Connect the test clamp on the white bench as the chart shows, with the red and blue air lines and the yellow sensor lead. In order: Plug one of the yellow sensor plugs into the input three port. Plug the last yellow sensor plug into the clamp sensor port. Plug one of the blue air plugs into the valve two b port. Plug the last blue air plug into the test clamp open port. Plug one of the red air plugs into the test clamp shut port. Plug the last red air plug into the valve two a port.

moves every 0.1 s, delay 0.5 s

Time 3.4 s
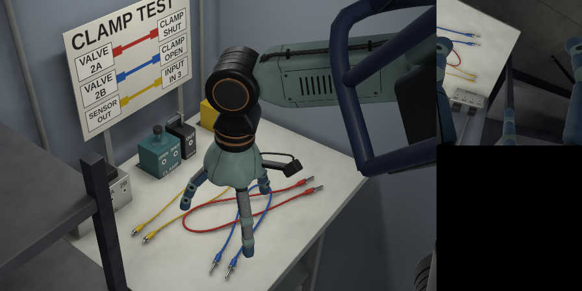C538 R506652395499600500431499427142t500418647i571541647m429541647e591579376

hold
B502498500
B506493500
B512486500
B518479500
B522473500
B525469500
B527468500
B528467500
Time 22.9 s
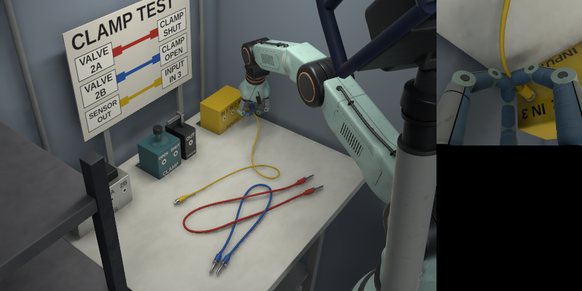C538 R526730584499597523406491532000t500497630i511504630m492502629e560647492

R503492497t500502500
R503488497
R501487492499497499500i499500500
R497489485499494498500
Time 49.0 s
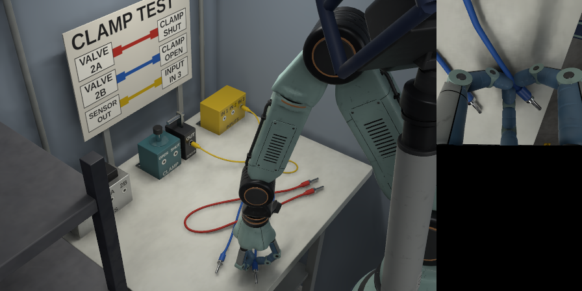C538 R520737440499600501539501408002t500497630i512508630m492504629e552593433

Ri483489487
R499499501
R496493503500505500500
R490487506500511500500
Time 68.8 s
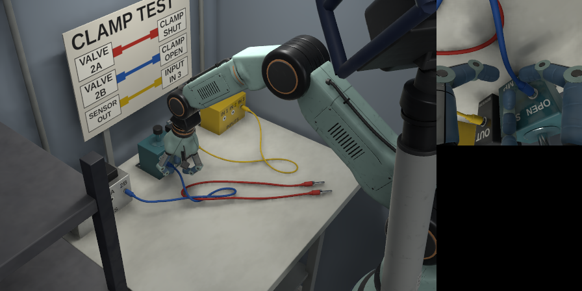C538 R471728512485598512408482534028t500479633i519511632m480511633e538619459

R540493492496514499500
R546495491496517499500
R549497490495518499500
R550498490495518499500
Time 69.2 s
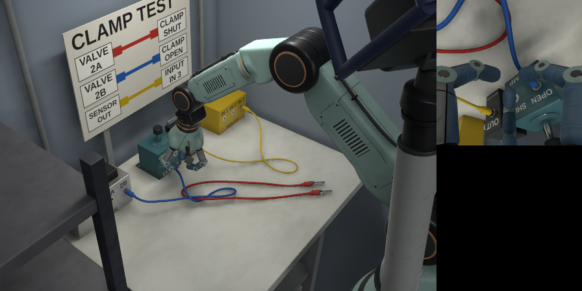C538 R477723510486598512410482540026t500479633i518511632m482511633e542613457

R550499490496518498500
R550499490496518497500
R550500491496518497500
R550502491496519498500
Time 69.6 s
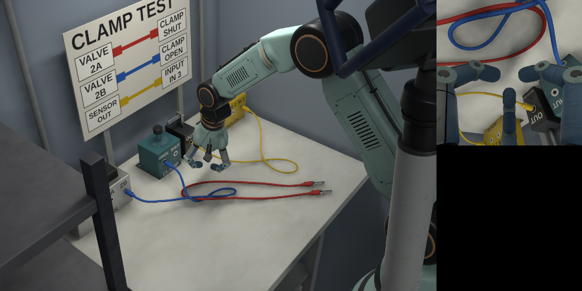C538 R500721506489599508424486564026t500479633i518511632m482511633e552603455

R549504490497518498500
R549505490497518497500
R547509491497517497500
R543514492497516497500
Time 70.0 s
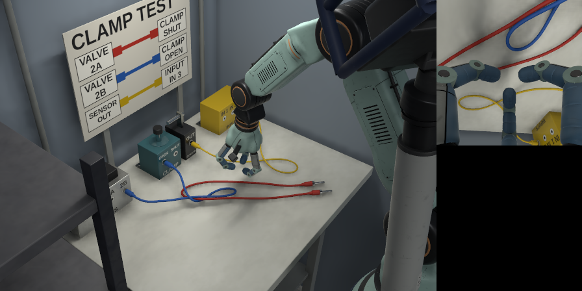C538 R520721503493600506442492581026t500479633i518511632m482511633e562596452

R535517493498513497500
R524520495499509498500
R515518497499506499500
R509512498
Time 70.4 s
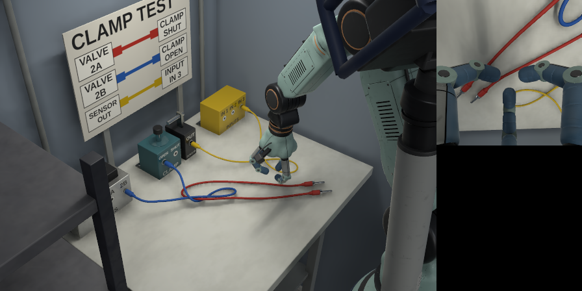C538 R542723499497600502466497594026t500479633i518511632m482511633e569592451

R504506499500501499500
hold
hold
R501500501t500498500i501500500m499501500
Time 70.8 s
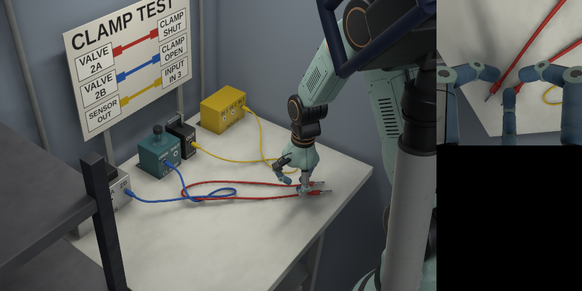C538 R553731497499600500481500598026t500479633i518511632m482511633e571594455

R506503504500501500500t500496500i504502500m497502500
R512506507
R517509510500502500500
R518513510
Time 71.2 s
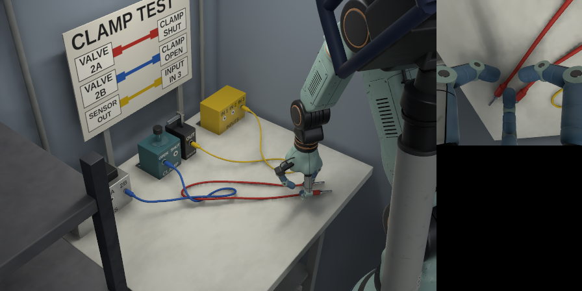C538 R555733497500600500482500598026t500479633i518511632m482511633e571595456

R512515507500501500500
R506515503
R502511501
R500507500
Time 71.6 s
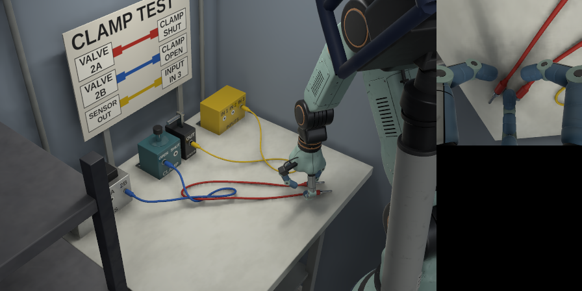C538 R559735500500600500484500599033t500475633i521513632m479512633e572597460

R500503500
hold
hold
R500501500500498500500t500506500i496498500m504498500
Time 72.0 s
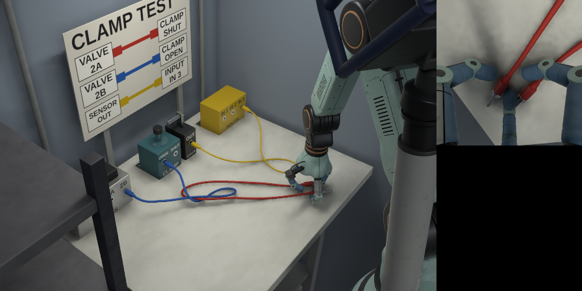C538 R563742502500600500485500599034t500475632i522513632m479513633e572601465

R500501500500495500500
R500501501500494500500m504498500
R500501501500495500500t500503501i497498501m504498501
Ri497498501m503498501
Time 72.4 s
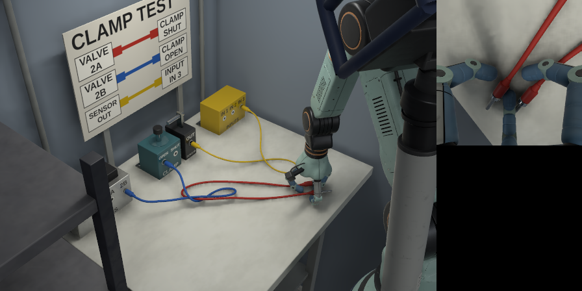C538 R563742502500600500485500599033t500476632i522513632m479512632e572601466

R500501500500499500500t500503501i496498501m504498501
Rt500504500i496497500m504497500
Rt500499500i496497500m500499500
Ri496497500m499500500
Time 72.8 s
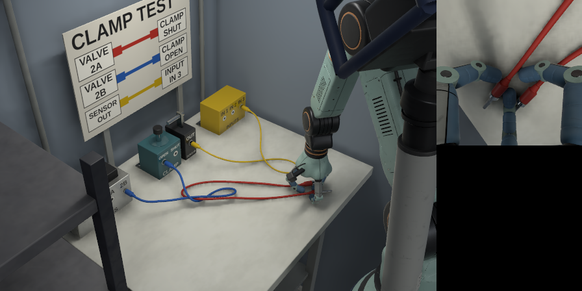C538 R563742502500600500478500597023t500482632i518511632m484510632e572601466

Ri496497500
Ri496498500
Ri496498500
Ri496498500
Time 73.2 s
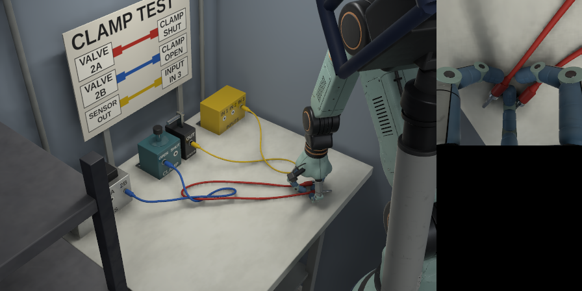C538 R563742502500600500477500597016t500484633i514508633m486508633e572601466

Ri496498500
Ri496498500
Ri496498500
Ri496497500
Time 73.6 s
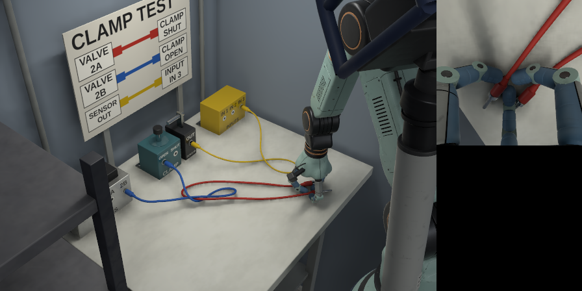C538 R563742503500600501477499597014t500482632i509505632m486508632e572601466

R500501499t500501500i500499500
R500497499t500508496i492495493m510494494
R500492499t500515490i484490483m519489485
R500486500t500517488i481488479m520488482
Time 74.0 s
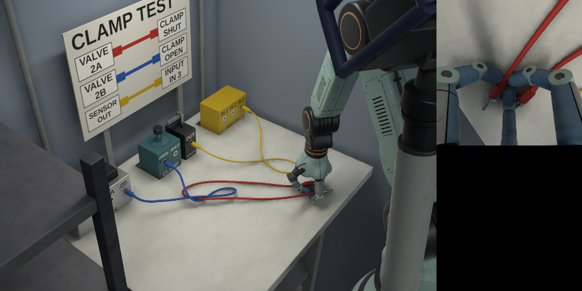C538 R563742503500600501477499597011t500482632i505504632m486508632e572601466

R500482500t500513492i484490485m512492490
R500480500t500509496i489493492m508495495
R500481500m507496495
R500488500t500509495m508495494
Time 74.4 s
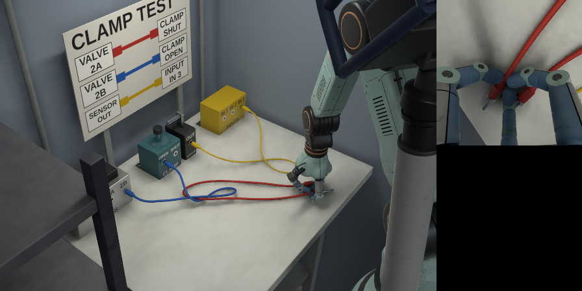C538 R563740502500600500477500597004t500485632i503503631m491505629e572600464

Ri488492490
Rt500509494
hold
hold
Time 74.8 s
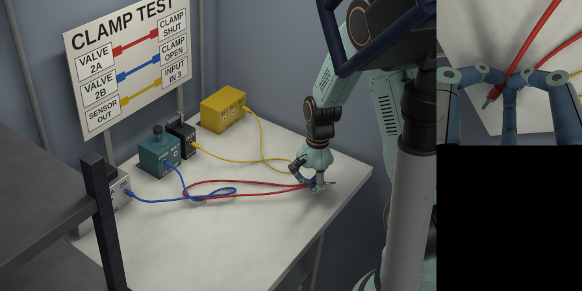C538 R563732502500600501477499597003t500485632i503503632m492506630e575595458

hold
R494493501500495500500
R487485502500488500500
R479483502500481501500
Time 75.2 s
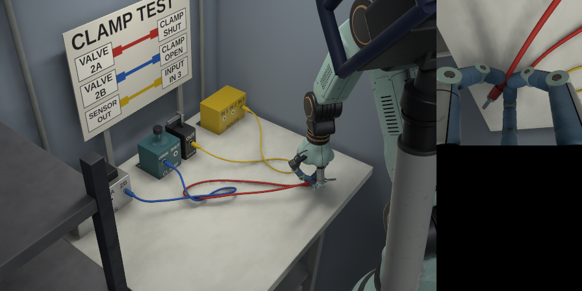C538 R563731502500600500477500597003t500486632i503503632m492506631e575595458

R472483504500475501500
R466487505501469501500t500510494i487491489m509494492
R461491506501466501500t500512492i484490486m512492490
R460494505501465500500t500514491i482489484m514491488
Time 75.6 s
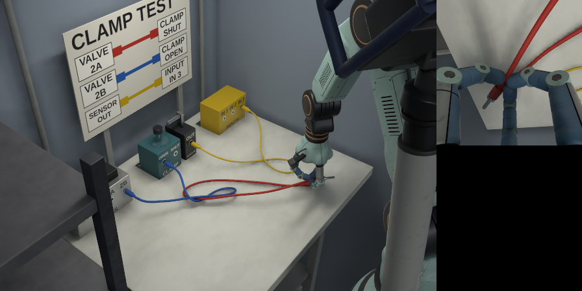C538 R560728503500600500468500595003t500486632i503503632m492506631e574593456

R460497505501465500500t500516489i480487481m516490485
R461498505501465501500t500518487i478486477m518489482
R461499506501465501500t500520485i477485474m520488479
R460500506501465501500
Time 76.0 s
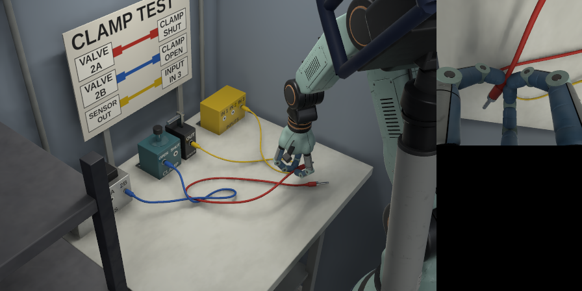C538 R543721505499600501425498567003t500486632i503503632m492505631e571593453

R460501505501465501500
R460501505502465501500i477485474m520487479
R461502505502465500500
R461503505502465500500
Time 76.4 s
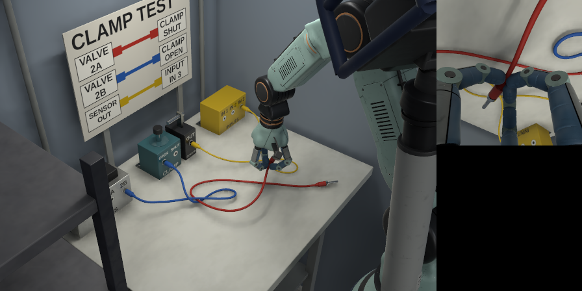C538 R528721506498600502403498525002t500486632i503503632m492505631e564596454

R461504505502465501500
R462507505503466501500
R465511506503469500500
R469514508502477500500
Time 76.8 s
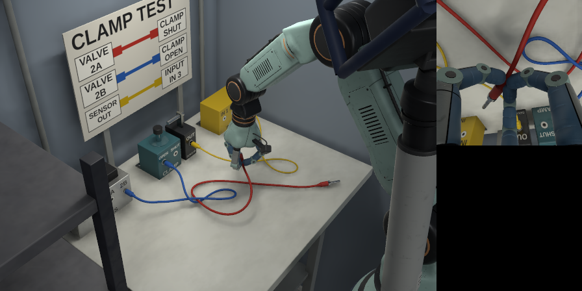C538 R510721508497600503404498472002t500486632i502503632m492505631e556602457

R475515510501486501500m521487479
R484512508
R491507506500499500500t500519486i478485477m520488481
R496502504t500517488i480486480m518489484
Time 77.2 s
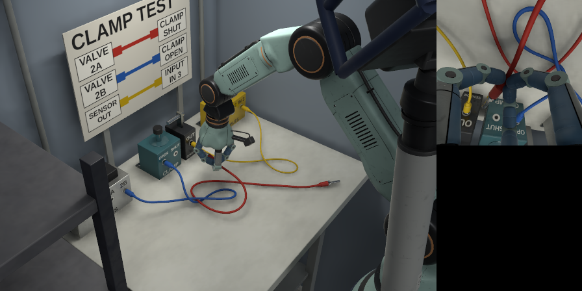C538 R493724510495600504431500428002t500486633i502503632m492505631e547610459

R499501501501500501500t500514491i484489485m514492488
Rt500511493i487491490m510494492
hold
hold
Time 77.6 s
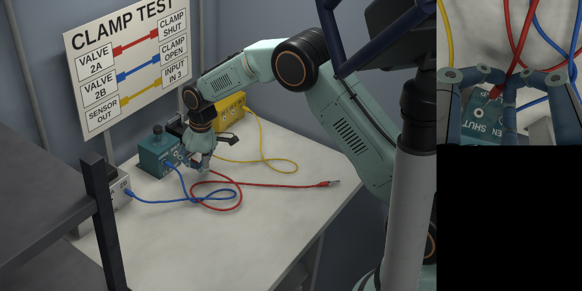C538 R485729513495600504441500419002t500486633i502503632m492505631e541618462

R498499502500501500500
R495497505500502501500
R494498505
R495499504
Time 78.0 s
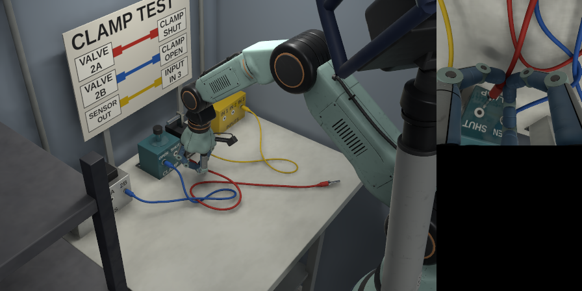C538 R485730514494600505441500419003t500486634i502503633m492505632e541618462

R495501503501499500500
R494503503502498501500
R493502504503496503500
R492500506505493505500
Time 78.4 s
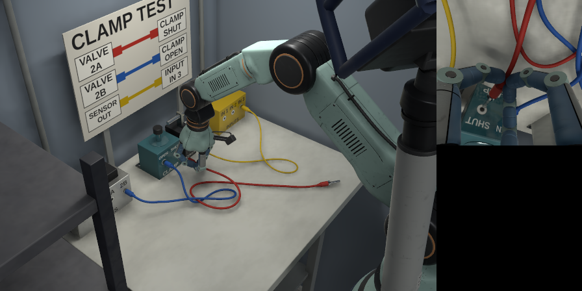C538 R483729515493600505440500420003t500486634i502503633m492505632e541619463

R492499507507492506500
R492499507507492506500
R490499508506493506500t500514491i485489486m513492489
R490500508505494505500t500516489i483488483m515491486
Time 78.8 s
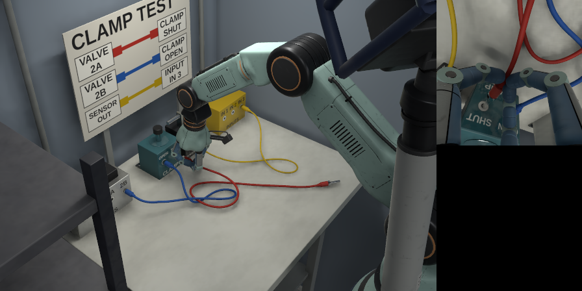C538 R480729517490599508444501417003t500486634i502503633m492505632e540620463

R489499509504496503500t500517488i481487480m517490484
R488500510t500519486i479485477m519489481
R490500508t500520484i477484474m521488478
R491499506501500501500t500521483i476484473m522487477
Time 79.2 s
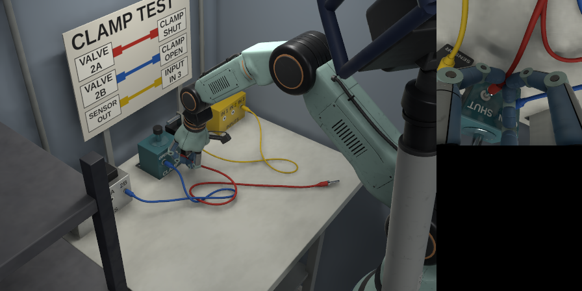C538 R477729519481597514452504412003t500486634i502503633m492505632e541619463

R491500507
hold
R493500505
R496500502
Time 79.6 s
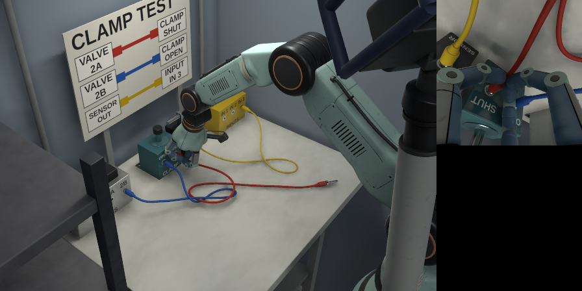C538 R475729521479596517455505411002t500487633i502504632m492505632e541620463

R499500500
R501500498
R502499498
hold
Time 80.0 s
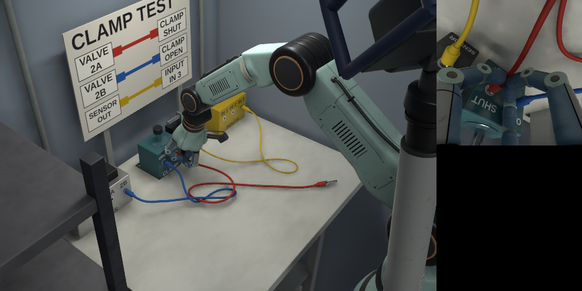C538 R475729521478596517455506411002t500487633i502504632m492505632e541620463

R500500499t500519485i478485476m520488480
Rt500518487i480486479m518489483
Rt500514490i483488484m515492487
Rt500512491i487490487m512493489
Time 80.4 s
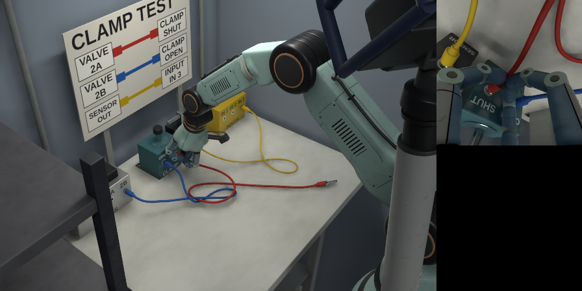C538 R475729521478596518455506411002t500487634i502504632m492505632e541618462

R500500500t500504495i499497494m503498495
R500500500500499500500t500495498i512505499m493504499
Rt500493499i516507500m491506501
Rt500493501i517507502
R501499499t500496501i510504502
R502498498t500499500i503501501
R503496498
R503493498
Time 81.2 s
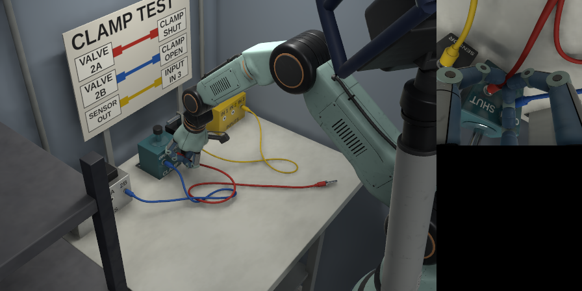C538 R475729521478596517456506411009t500484632i507506631m489506630e541618463

R504489497
R506488497499504500500
R509491498497509501500
R513494498496516502500
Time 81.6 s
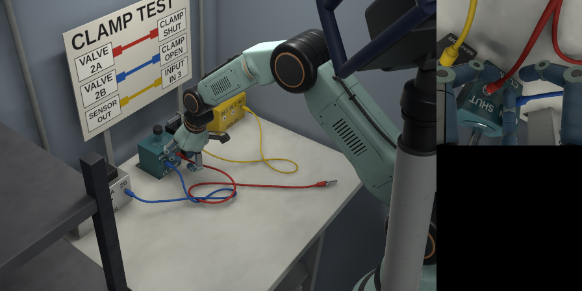C538 R476729520478596517456506411027t500479633i519511633m483510632e542617462

R518494498494523502500
R523494497493528503500
R527495496492532503500
R529497496491535503500
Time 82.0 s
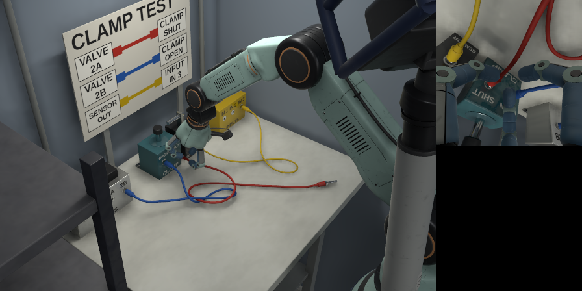C538 R478724519478596517452505413026t500479632i519511633m482510633e545613460

R529498496491536503500
R528498496492535502500
R528499496492535502500
R529499496493535502500
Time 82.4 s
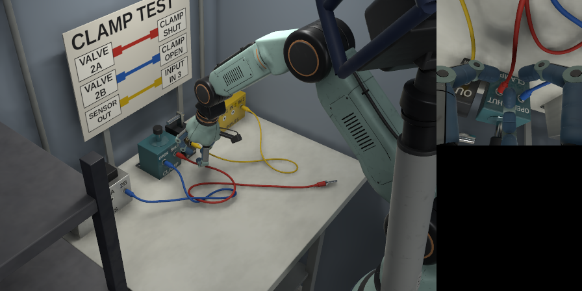C538 R487722518480597516423495436026t500479632i519511633m482510633e550608459

R529500496493535501500
R528499496493535501500
R528500496493536501500
R529500496494535501500
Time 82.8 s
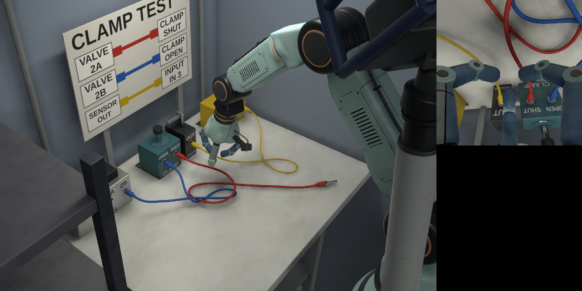C538 R502721516484598512401485493026t500479632i519511633m482510633e555603458

R529500496494535501500
R529500496495536500500
R528501496495536500500
R528501496495535500500
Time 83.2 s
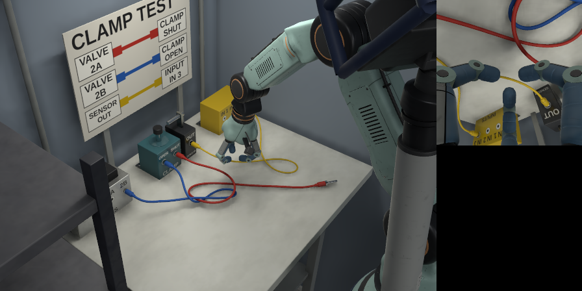C538 R513721515487599510410484541026t500479632i519511633m482510633e560600457

R528501496495535500500
R528502496496536499500
R529504496496536499500
R529505496496536499500
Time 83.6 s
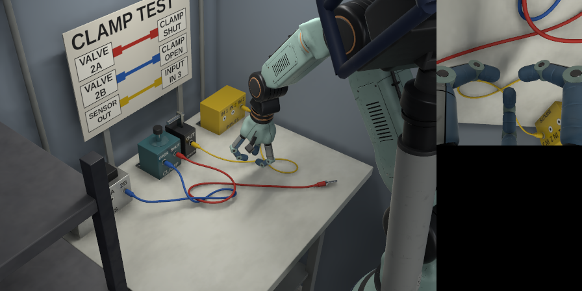C538 R526721513491599508445488583026t500479632i519511633m482510633e565597456

R528505497497536498500
R527508496497534498500
R526511496497533498500
R523515497498529498500
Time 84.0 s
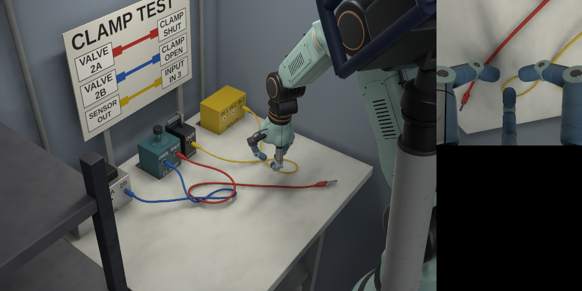C538 R539722512494600505497495600026t500479632i519511633m482510633e569595456

R518518498499523498500
R513517498499517499500
R508511498500511499500
R505506499500505499500
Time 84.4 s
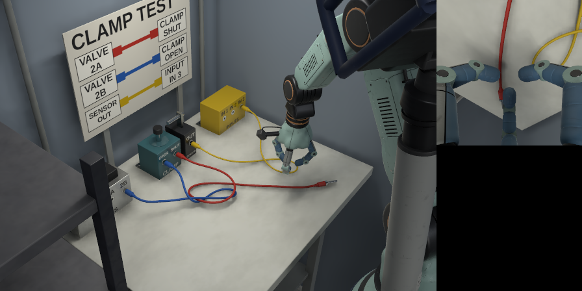C538 R551725510497600502548500587026t500479632i519511633m482510633e573595458

hold
R500500500500500500500
hold
R500500500t500499500m499501500
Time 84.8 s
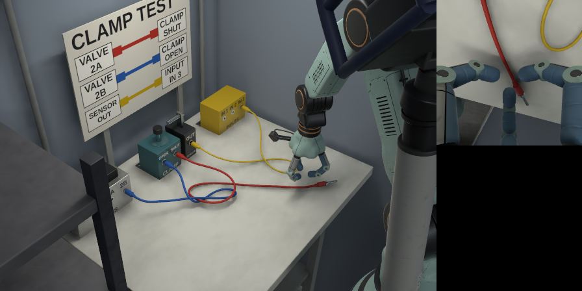C538 R559732509500600500575500566026t500479632i519511633m482510633e573598462

R504502500500501500500t500496500i503502500m496502500
R510504499500502500500
R515508498500503500500
R518512497500504500500
R515514498500504500500
